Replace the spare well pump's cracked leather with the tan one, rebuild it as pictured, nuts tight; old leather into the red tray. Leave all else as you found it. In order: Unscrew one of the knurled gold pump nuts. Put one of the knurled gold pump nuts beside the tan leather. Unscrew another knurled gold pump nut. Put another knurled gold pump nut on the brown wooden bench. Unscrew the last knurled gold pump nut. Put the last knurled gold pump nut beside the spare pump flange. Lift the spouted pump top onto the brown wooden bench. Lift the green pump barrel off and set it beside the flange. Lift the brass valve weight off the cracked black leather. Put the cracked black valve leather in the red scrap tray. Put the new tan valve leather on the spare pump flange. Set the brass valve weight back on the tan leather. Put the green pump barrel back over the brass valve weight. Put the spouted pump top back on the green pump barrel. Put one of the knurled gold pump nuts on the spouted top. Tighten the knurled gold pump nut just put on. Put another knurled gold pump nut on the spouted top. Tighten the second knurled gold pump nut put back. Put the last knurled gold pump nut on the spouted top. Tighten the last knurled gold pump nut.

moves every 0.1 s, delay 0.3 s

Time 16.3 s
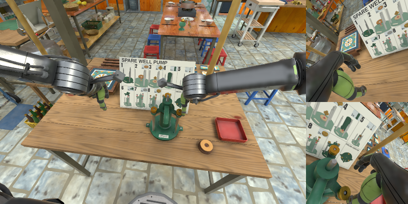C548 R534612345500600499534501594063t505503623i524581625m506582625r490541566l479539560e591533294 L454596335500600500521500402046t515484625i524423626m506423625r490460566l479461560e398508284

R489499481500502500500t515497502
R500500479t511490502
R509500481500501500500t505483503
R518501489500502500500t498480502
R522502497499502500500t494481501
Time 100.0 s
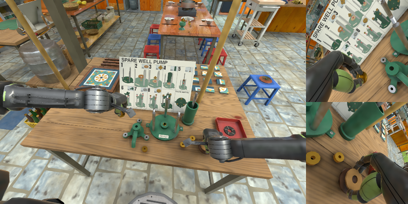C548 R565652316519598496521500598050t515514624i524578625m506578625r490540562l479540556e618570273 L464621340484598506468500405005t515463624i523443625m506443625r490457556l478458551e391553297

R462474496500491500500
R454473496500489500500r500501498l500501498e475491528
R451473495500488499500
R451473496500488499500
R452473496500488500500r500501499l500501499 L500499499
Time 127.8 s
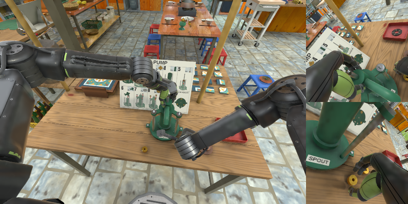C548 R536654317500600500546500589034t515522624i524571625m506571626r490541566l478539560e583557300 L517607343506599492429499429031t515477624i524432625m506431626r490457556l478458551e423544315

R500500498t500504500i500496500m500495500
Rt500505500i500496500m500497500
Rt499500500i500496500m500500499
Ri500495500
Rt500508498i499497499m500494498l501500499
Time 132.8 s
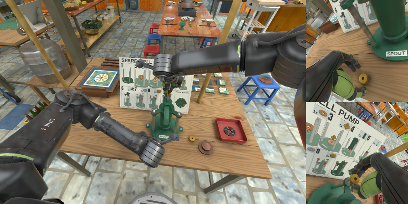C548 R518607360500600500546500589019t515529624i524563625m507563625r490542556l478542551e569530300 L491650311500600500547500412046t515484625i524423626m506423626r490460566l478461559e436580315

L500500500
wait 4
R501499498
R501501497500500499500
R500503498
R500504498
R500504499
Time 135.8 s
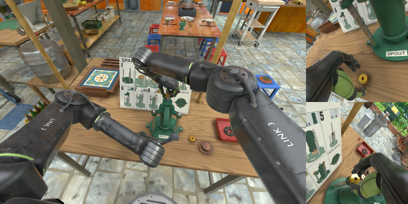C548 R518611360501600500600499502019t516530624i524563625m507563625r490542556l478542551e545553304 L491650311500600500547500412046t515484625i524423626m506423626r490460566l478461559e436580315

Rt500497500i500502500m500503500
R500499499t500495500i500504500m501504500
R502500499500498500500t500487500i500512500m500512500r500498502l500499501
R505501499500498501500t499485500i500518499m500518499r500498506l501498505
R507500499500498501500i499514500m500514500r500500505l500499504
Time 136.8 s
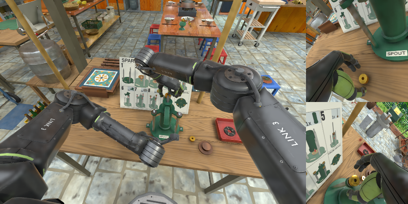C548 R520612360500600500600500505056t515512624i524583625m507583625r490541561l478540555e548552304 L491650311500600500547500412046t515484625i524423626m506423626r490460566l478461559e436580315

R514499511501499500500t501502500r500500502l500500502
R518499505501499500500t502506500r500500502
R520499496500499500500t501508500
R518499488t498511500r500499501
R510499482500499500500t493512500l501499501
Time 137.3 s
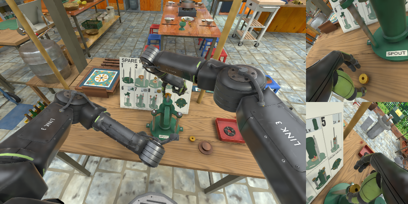C548 R525612364500600500600500508060t514506624i524581625m507582625r490541564l478540558e551552305 L491650311500600500547500412046t515484625i524423626m506423626r490460566l478461559e437580315

R499499479t490511500
R489500481499497500500t488504500
R481500490t488497500
R480501501t491493500 L499499500
R483501510500498500500t495489501
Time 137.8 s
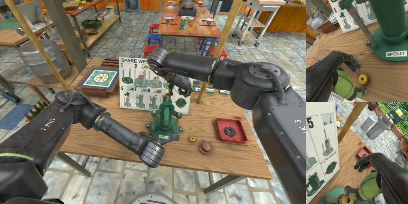C548 R530612358499600501600501508044t519522624i524581625m507582625r490540566l479539559e560551304 L491650311500600500547500412046t515484625i524423626m506423626r490460566l478461559e436580315

R492500516t501488501
R501499518t507489501
R511499514500500500500t512495501
R518499507500499500500t513502501e510507501
R520499497t511507501e521508501
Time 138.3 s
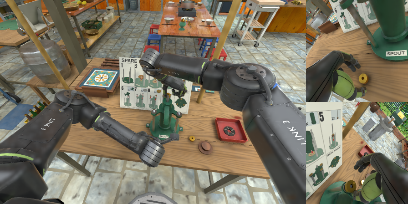C548 R524612362499600500599501512056t502510623i524581625m507582625r490540566l479539560e552552305 L491650311500600500547500412046t515484625i524423626m506423626r490460566l478461559e436580316

R518500488t505511501e524504500
R511499482501499499500t498513501
R501499479500498499500t494514501
R492499482t488513500
R486500487t483512501
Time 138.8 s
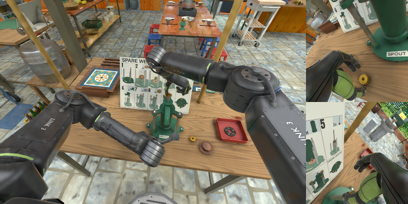C548 R530612362499600501599501512062t528504624i524581625m507582625r490540566l479539560e561553304 L492650311500600500547500412046t515484625i524423626m506423626r490460566l478461559e437580315

R484500495498497500500t478508501
R486500502498496500500t475502501
R492501508499496500500t474496500
R500501510t475492500
R508500508500497500500t474492498
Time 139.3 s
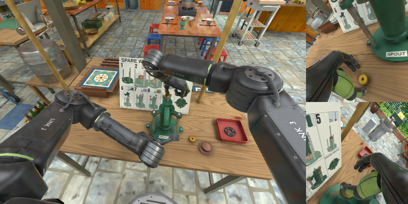C548 R525612360500600501599500513043t534523623i524581625m507582625r490540566l479539560e555553304 L491650310500600500547500412046t515484625i524423626m506423626r490460566l478461559e436580314

R515500502500497500500t476493498
R518500494t479496497
R517500485499498500500t480500497
R509500478e519495499
R499500474498497499500t475505497e510494499
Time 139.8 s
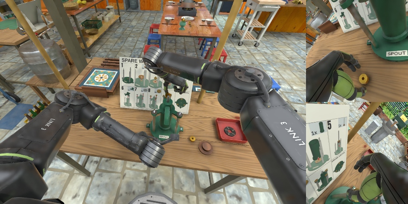C548 R528612365499600501599500516056t516511624i524581625m507582625r490540566l479539560e557553304 L492650310500600500547500412046t515484625i524423626m506423626r490460566l478461559e437580314

R487501478499495500500t478497497e498494500
R483499491t505497501e488499501
R483500504499498500500t516498503e482505501
R487500513t517499503e479510501
R495501515500499500500t511500501e484509500
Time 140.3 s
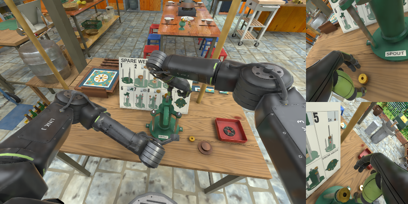C548 R527612358500600501598500518052t496514621i524581625m507582625r490540566l479539560e560550305 L491649311500600500547500412046t515484625i524423626m506423626r490460566l478461559e436580316

R504499515501499500500t509501501e490505500
R513498512501499500500t508504501
R519498506t507507501
R520498497501499500500t504509500
R517499488t499511500
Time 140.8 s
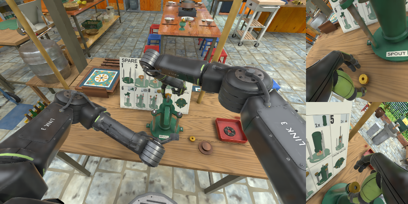C548 R524612364500600500598500521060t513507624i524581625m507582625r490540566l479539560e554554305 L492650311500600500547500412046t515484625i524423626m506423626r490460566l478461559e437580315

R509499482500499500500t495508499e518493499
R500499479t492507500e510494499
R489499483499498500500t489500500e499500500
R482500490499497500500t489494500e490507501
R480501500t490488501
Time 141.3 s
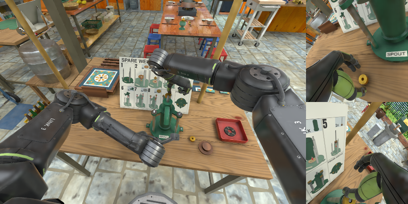C548 R530612362500600501598500521049t526517624i524581625m507582625r490540566l479539560e562552304 L491650311500600500547500412046t515484625i524423626m506423626r490460566l478461559e436580314

R482501509t495483501
R490500516500499500500t501482502
R499499519501499500500t509486501
R510499514501499500500t512495501
R518499506t511502501
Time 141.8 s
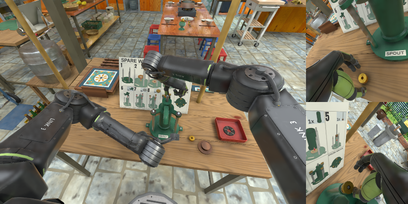C548 R524612360500600500597500524047t504519623i524581625m507582625r490540566l479539560e557553306 L491650311500600500547500412046t515484625i524423626m506423626r490460566l478461559e436580316

R521498496t507505501
R519498487500499500500t503509501
R511499481t497512500
R501499478t494512500
R492499481499498499500t487513500
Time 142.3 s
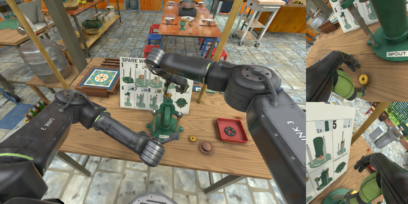C548 R529612365499600501597501526066t524500624i524581625m507582625r490540566l479539560e562552304 L492650311500600500547500412046t515484625i524423626m506423626r490460566l478461559e437580315

R485499486t481510501
R483500494t477506501
R484500502499496500500t474499502
R491500509t474493501
R502500513t476493500
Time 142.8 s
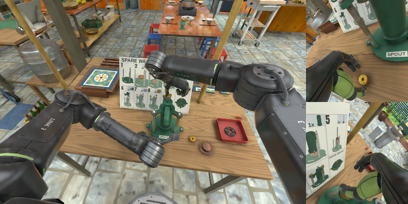C548 R526612359500600501597500526045t537521622i524581625m507582625r490540566l479539560e560552303 L491650310500600500547500412046t515484625i524423626m506423626r490460566l478461559e436580314

R513500511500498500500t476497498
R521500505500498500500t481500498
R523500496500498500500
R522499485t487512498
R517495483499497499500t486519498
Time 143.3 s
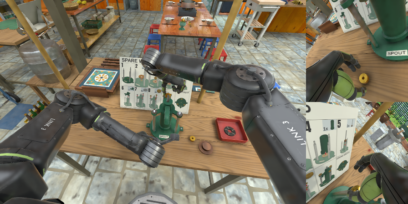C548 R524612366500600500596500529057t513509624i524581625m507582625r490540566l479539560e555552305 L492650311500600500547500412046t515484625i524423626m506423626r490460566l478461559e437580315

R513489487499495498500t481523498
R505487489499491498500t477527497
R497490488499487499500t475529497
R493498492500488501500t489520496
R494499498500493500500t508498502
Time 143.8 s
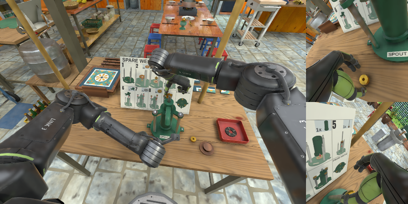C548 R530610363500600501595500532068t522498624i524581625m507582625r490540566l479539560e565549303 L492650310500600500547500412046t515484625i524423626m506423626r490460566l478461559e438580314

Rt513490503
R498500501t513489503
Rt507493501
R495499497500496501500
R487498495500490501500t502497500
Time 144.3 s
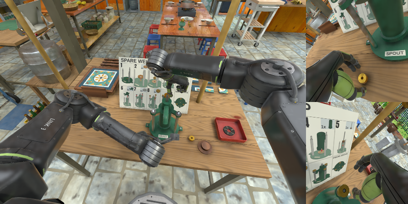C548 R526609362500600500590500545049t510517624i524581625m507582625r490540566l479539560e565548304 L491650311500600500547500412046t515484625i524423626m506423626r490460566l478461559e436580315

R481498494500486500500
R480499494501484499500
R486500496500473500500
R495499498500458500500
R501498498500464501500t500501500
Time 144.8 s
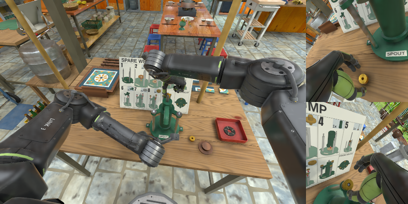C548 R520608360500600500582500558054t515512624i524581625m507582625r490540566l479539560e564547304 L491650311500600500547500412046t515484625i524423626m506423626r490460566l478461559e436580315

R502498498500482501500
hold
hold
hold
hold
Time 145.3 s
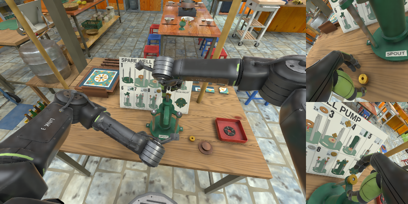C548 R517608360500600500545500589054t515512624i524581625m507582625r490540566l479539560e574545302 L491650311500600500547500412046t515484625i524423626m506423626r490460566l478461559e436580315

R501503499500501500500t500505500i500495500m500495500
R501507499
R501508499500501500500t500505500i500495500m500495500
R501504500t500504500i500495500m500495500
R500501499t500504500i500495500m500495500
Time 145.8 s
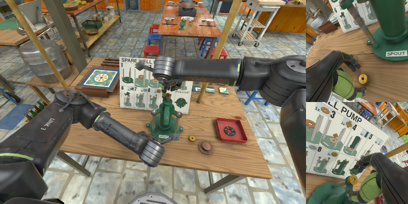C548 R518610360500600500546500589050t515514624i524579625m507579625r490540566l479539560e574546302 L491650311500600500547500412046t515484625i524423626m506423626r490460566l478461559e436580315

Ri500495500m500495500
Rt500503500i500495500m500495500
Rt500503500i500495500m500495500
Rt500504500i500495500m500495500
Ri500495500m500495500
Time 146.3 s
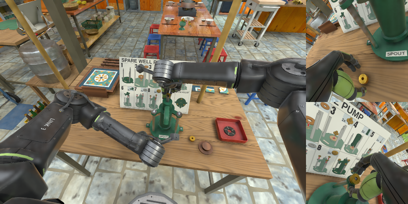C548 R518612360500600500546500589036t515520624i524571625m507572625r490540566l479539560e574547302 L491650311500600500547500412046t515484625i524423626m506423626r490460566l478461559e436580315

Rt500504500i500495500m500498500
R500499499t500504500i500498500m500501500
Rt500504500i500501500
Rt499504500
Rt499504500
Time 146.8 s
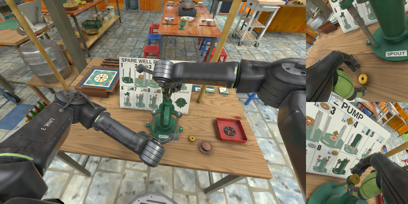C548 R518612360500600500546500589026t516525624i524565626m507567625r490540566l479539560e574547302 L491650311500600500547500412046t515484625i524423626m506423626r490460566l478461559e436580315

Rt500501500
Rt501510497i499493498m499494498r500500499l500500499
Rt502516495i498490497m499491497r500500497l500500497
Rl501500497
Rt502518494i499490497m500491497r500500497
Rt502522492i499489497m500490496r500500497l501501497
Rt502524491i498488496m500489495
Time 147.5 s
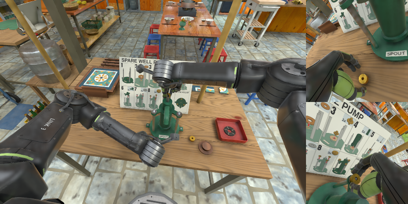C548 R518612360500600500546500589020t515530624i524565625m506566625r490540564l479539558e574547302 L491650311500600500547500412046t515484625i524423626m506423626r490460566l478461559e436580315

Rt502525491i498487496m500488495r500500497
Rr500500497l500500498
Rt502526490m499487495l500500498
Rr499501498l500500498
R502498499t503527489i497487496l500501498
Rt503528489m500486495r500501499
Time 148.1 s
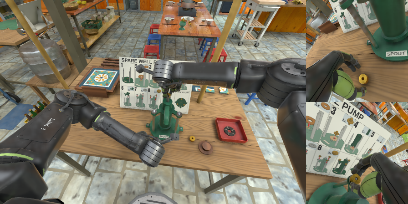C548 R518612360500600500546500589019t515531624i525563625m506566625r491540558l479540553e574547302 L491650311500600500547500412046t515484625i524423626m506423626r490460566l478461559e436580315

Rt503530487i497485495m500485494r500501499
Rt503533485i497483494m500484493r500501499l500501499
hold
R502498499501508500500r500501499
R502498499501520500500r500501499
R502498499500533500500
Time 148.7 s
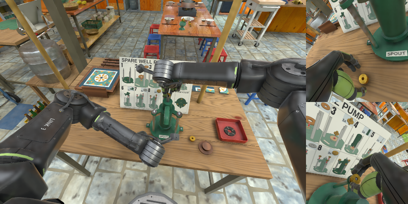C548 R518612360500600500546500589018t516531624i524563625m506566625r490541557l478541551e574547302 L491650311500600500547500412046t515484625i524423626m506423626r490460566l478461559e436580315

R501498499500542500500
R501497498500545499500e458517504
R501497498500546499500
R501497498500543500500
R500497497500539500500
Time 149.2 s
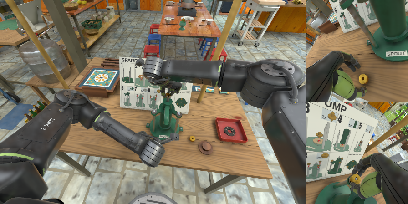C548 R518612360500600501584500554018t515531624i524563625m506566625r490542556l478542551e559551305 L491650311500600500547500412046t515484625i524423626m506423626r490460566l478461559e436580315

R500497497500534500500
R500497497500523500500
hold
hold
hold
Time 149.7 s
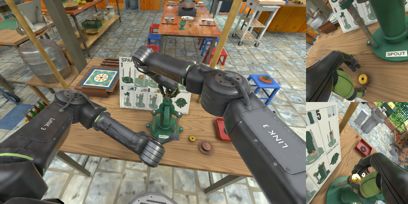C548 R518612360500600500599500490018t515531624i524563625m506566625r490542556l478542551e540556303 L491650311500600500547500412046t515484625i524423626m506423626r490460566l478461559e436580315

R499496497t501521493i498490497m500490496
Rt500504499i500498499m500498499
R499495497t500498500i500502500m500502500
R500494497t500496500i500503500m500503500
R500491498t499491500i499507500m500507500r500499502l500499501
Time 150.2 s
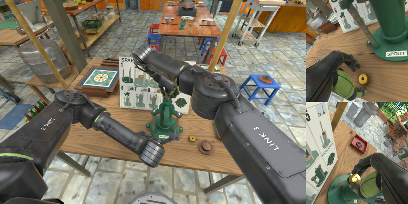C548 R518612360501600500598499481019t516531624i525564626m507567625r490542556l478542551e536556302 L491650311500600500547500412046t515484625i524423626m506423626r490460566l478461559e436580315

R500490499501497501500t499487500i499510499m500511500r500497503l501497503
R501493499500485501500t500491500m500506500r500499506l500499504
R503497498500473500500i499504500m500501500r500499504l500499503
R503499498500465500500r500500503l500500506
R502499498500460500500r500500502
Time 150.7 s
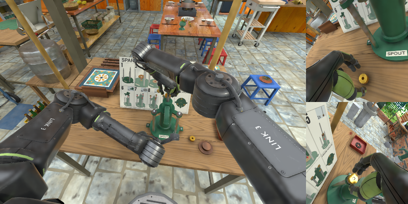C548 R518608360500600500599500485040t515520624i524574625m507576625r490540558l479540552e541554304 L491650311500600500547500412046t515484625i524423626m506423626r490460566l478461559e436580315

R501500498500458500500i500499500r500500502
R501499498500458500500r500500502
R501499499500457500500r500500502
R501499499500457500500r500500502
R501500498500467500500
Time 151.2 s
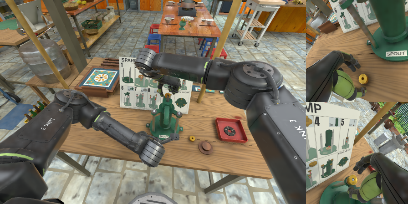C548 R518608360500600500589500545043t515518624i523576625m507575625r490540563l478539559e558550305 L491650311500600500547500412046t515484625i524423626m506423626r490460566l478461559e436580315

R501499498500484501500r500500501
hold
hold
hold
hold
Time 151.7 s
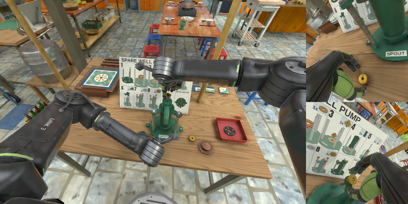C548 R518608360500600500545500589043t515518624i523575625m507575625r490540565l478539559e575546302 L491650311500600500547500412046t515484625i524423626m506423626r490460566l478461559e436580315

R500499499
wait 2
R499504500t500504501i500495500m500495500
R499507500
R499507500t499504500i500495500m500495500
R500504499t499505500i500495500m500495500
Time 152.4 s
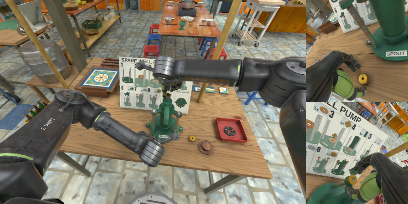C548 R518608360500600500546500589042t515518624i523575625m507575625r490540566l478539559e575547302 L491650311500600500547500412046t515484625i524423626m506423626r490460566l478461559e436580315

R500502499t500505500i500495500m500495500
Ri500495500m500495500
Rt500505500i500495500m500495500
Rt500505500i500495500m500499500
Rt500501500i500495500
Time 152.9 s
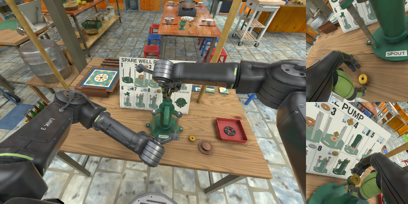C548 R517612360500600500546500589028t515524625i524568625m507568625r490540566l478539559e574548302 L491650311500600500547500412046t515484625i524423626m506423626r490460566l478461559e436580315

Ri500494500
Rt501514496i499494498m499491497r500500499
Rt502527490i498489495m499485494r500500497l500500497
Rt503528490i498489495l501500497
R501499498i498488495r500500497
